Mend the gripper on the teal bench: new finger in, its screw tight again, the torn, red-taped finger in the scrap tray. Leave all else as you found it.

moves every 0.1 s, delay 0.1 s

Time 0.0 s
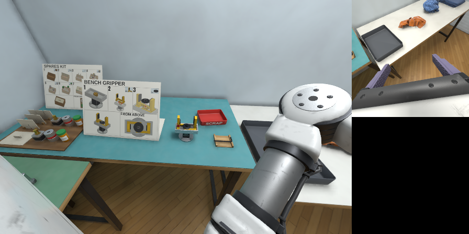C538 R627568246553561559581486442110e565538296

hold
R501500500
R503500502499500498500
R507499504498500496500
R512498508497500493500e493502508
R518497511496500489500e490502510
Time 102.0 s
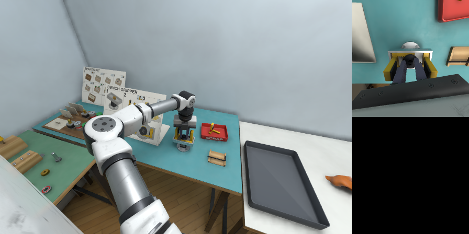C538 R514633377500600500599500511021e456564309

R500500500500441500500
R500500500500441500500
R500500500501442500500
R500500500500442500500
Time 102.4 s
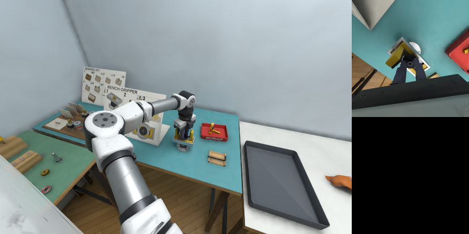C538 R514633377501600500558499581021e458560309

R500500500500442500500
R500499500500441500500
R500500500500441500500
R500500500500445500479
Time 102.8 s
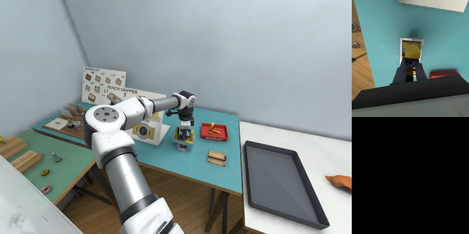C538 R514633377501600500479500598021e459555308

R500500500500461500500
R500500500500479500500
hold
R500500500500503500500
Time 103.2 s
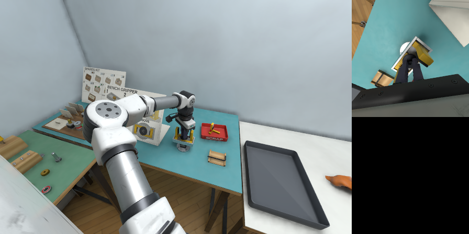C538 R514633377501600500445500583012e460553308

R500500500500523500500
R500500500500543500500
R500500500500554500500
R500500500500555500500
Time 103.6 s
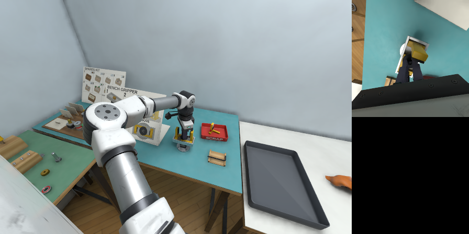C538 R514633377501600500491500600012e459556308

R500500500500555500500
R500500500500556500500
R500500500500556500500
R500500500500556500500e496513501
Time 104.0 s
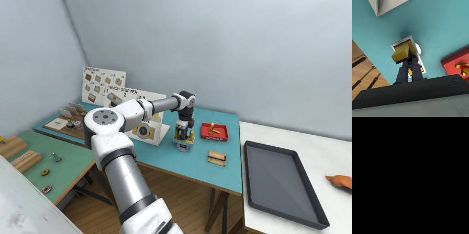C538 R514633377501600500565499576012e457560308

R500500501500555500500
R500500501500555500500
R501500501500556500500
R501500501500556500500
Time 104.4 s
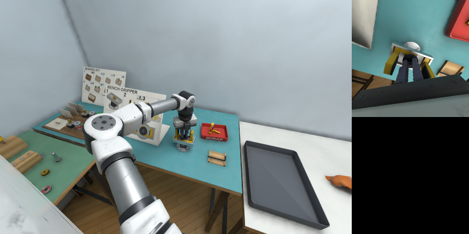C538 R514633377501600500600499508012e456564309

R501500501500556500500
R501500501500556500500
R501500501500556500500
R501500501500555500500
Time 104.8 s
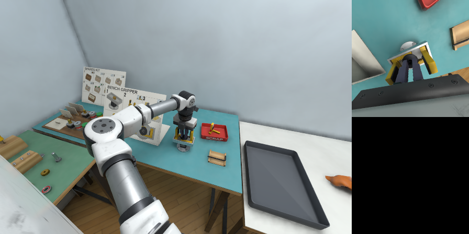C538 R514633377500600500576500435012e456567309

R501500501500555500500
R501500501500556500500
R502500500500556500500e499510501
R502500500500556500500
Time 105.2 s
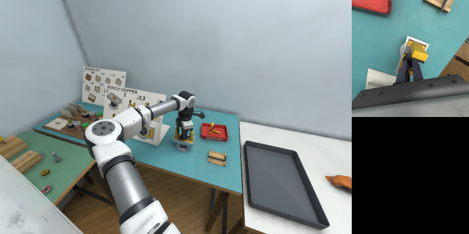C538 R514633377500600500508500400012e455570309

R502500500499556499500
R502500500499556499500
R502500500500556500500
R502500500500556500500
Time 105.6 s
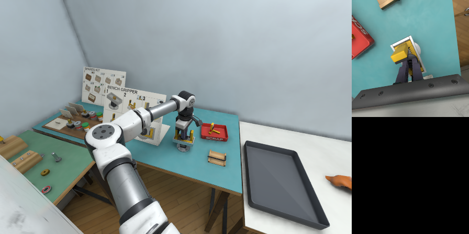C538 R514633377500600500435501424012e455572309

R502500500499556500500
R502500500499556500500
R502500500500556500500
R502500500500556500500
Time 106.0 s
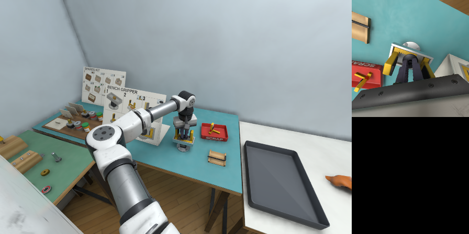C538 R514633377500600500400500493012e455573309

R501500500500556500500
R501500500500552500500
R501500500500534500500
hold
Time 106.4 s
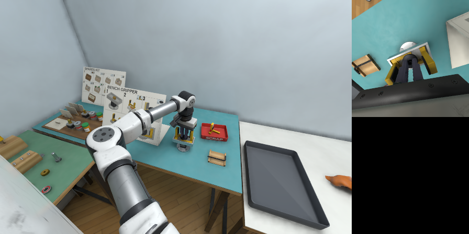C538 R514634377500600501418500557012e455574309

hold
hold
R501500500500501500510
hold
R501500500500497500500
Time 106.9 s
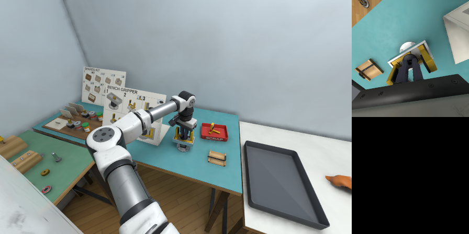C538 R514634377500600501420500559012e455574309

R501500500500490500500
R500500500500472500500
R500500500500454500500
R500500500500443500500e500501500
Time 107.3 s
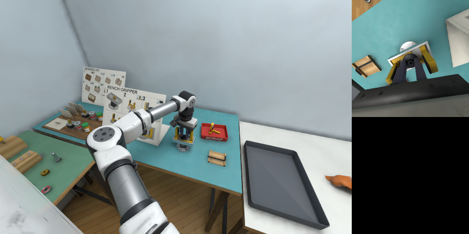C538 R514633377500600500407500536022e455574309

R500501500500441500500
R500501500500441500500
R500500500500442500500
R500500500501442500500
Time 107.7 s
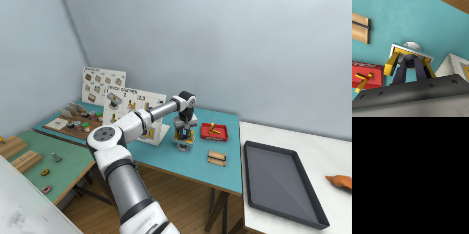C538 R514634377500600500410500456022e455573309

R500500500501442500500
R500500500500441500500
R500499500500441499500
R500500500501442500500
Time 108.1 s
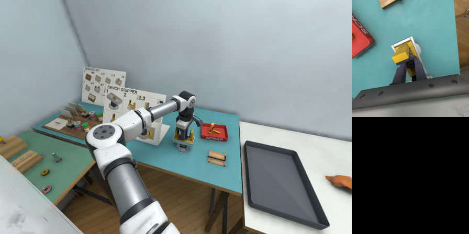C538 R514634377500600500472500404022e455571309

R499500500500442500500
R500500500500441500500
R500500500500441500500
R500500500501442500500
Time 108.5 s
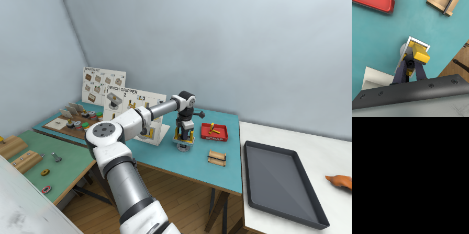C538 R514634377500600500552500415022e456569309

R500500500501442500500
R500500500500441500500
R500500500500441500500
R499499500500442500500
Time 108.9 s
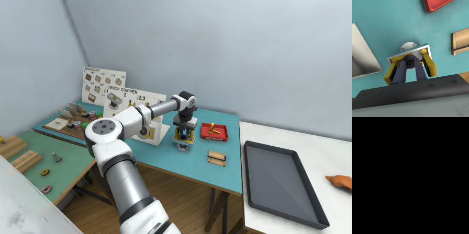C538 R514634377500600500598500481022e456566309

R499500500500442500500
R500500500501441500500
R500500500501441500500
R500500500500442500500
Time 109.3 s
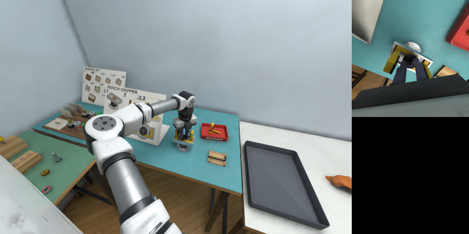C538 R514634377500600501580499560022e457563309

R500500500500442500500e505487500
R500500500500442500500
R500499500500441500500
R500499500500441500500
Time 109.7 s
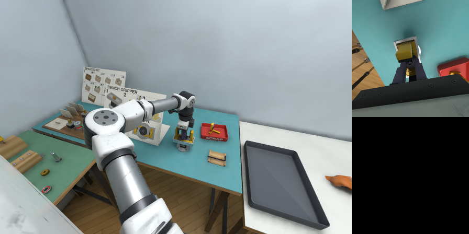C538 R514634377500600500511500599022e459557309

R500500500500445500478
R499500500500461500500
R500500500500479500500
hold
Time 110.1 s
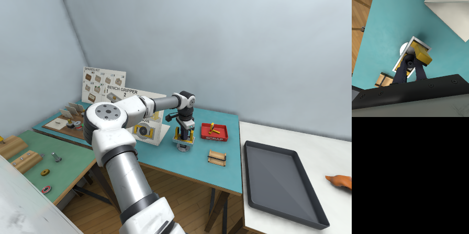C538 R514633377501600500447500585016e460554308

R500500500500503500500
R500500500500523500500
R500501500500543500500
R500501500500554500500
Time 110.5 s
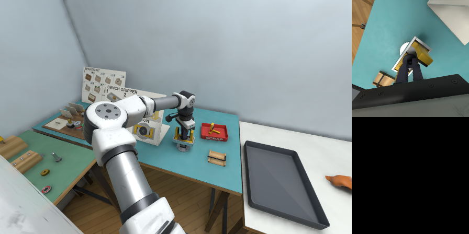C538 R514633377500600500463500593011e459555308

R500501500500555500500
R500501500500555500500
R500501500500556500500
R500501500500556500500
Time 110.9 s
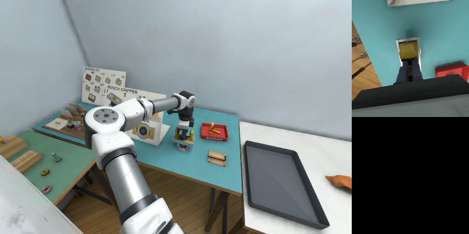C538 R514633377500600500539500592011e458559309

R501501500500556500500e496513501
R501501500499555500500
R501501500499555500500
R501501500499556500500
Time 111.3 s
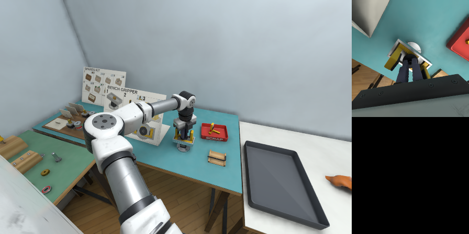C538 R514634377500600500593500537010e457564309

R501501500500556499500
R501501500500556499500
R501501500500556500500
R501501500499556500500
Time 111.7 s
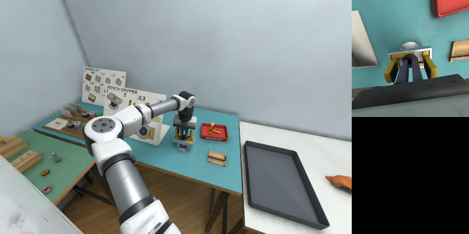C538 R514634377500600501592500460010e456567309

R501501500499556500500
R501501500499556500500
R501501500500555500500e499510501
R501501500500555500500
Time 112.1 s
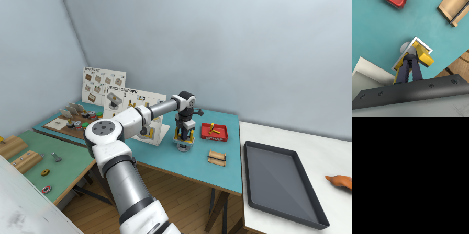C538 R514634377500600500536500407010e455569309

R501501500499556499500
R501501500499556500500
R501501500500556500500
R501501500500556500500
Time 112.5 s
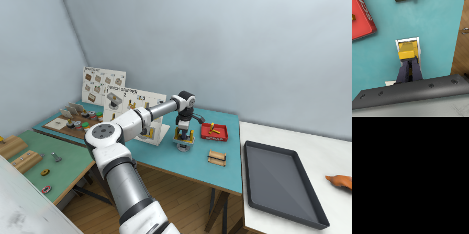C538 R514633377500600500459500409010e455572309

R501501500499556500500
R501501500499556500500
R501501500499555500500
R501501500500555500500
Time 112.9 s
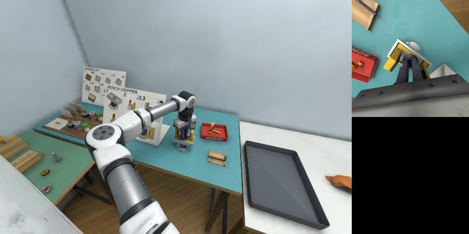C538 R514634377500600500406500465010e455573309

R501501500500556500500
R501501500499556500500
R501501500499552500500e500508501
R501501500500534500500
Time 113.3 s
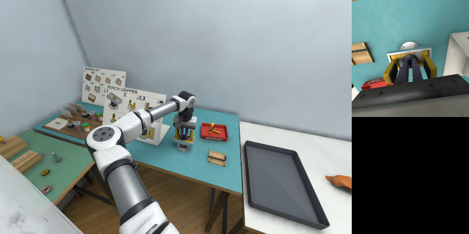C538 R514634377500600500409500541010e455575309

hold
hold
R501501500500500500500
hold
R501501500500500500511
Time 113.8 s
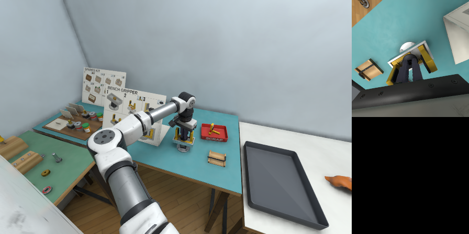C538 R514635377500600500419500559010e455577309

hold
hold
R501501500500497500500
R500500500500491500500
